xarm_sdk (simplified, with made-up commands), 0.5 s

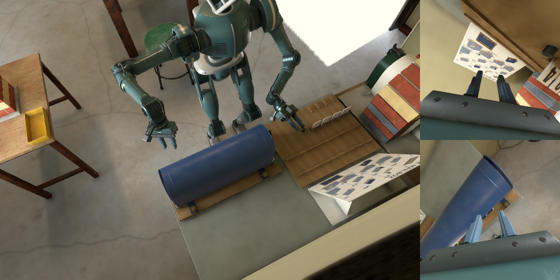R 473 -473 1067, 29 0 -96, -53 -83 -16, 36. L 561 153 870, 97 19 -16, -23 91 -33, 33. Base. Camera 1036 -450 2023, -47 13 -87, 41 91 -9
right.set_servo_cartesian([472.6, -473.2, 1067.2, -170.8, -13.9, -34.6])
right.set_gripper_position(277)
left.set_servo_cartesian([560.5, 153.2, 869.9, -115.3, 68.3, -102.5])
left.set_gripper_position(255)
base.move(0.0, 0.0, 0.0)

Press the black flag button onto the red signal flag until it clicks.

left.set_servo_cartesian([558.7, 166.8, 857.8, -124.8, 48.8, -101.7])
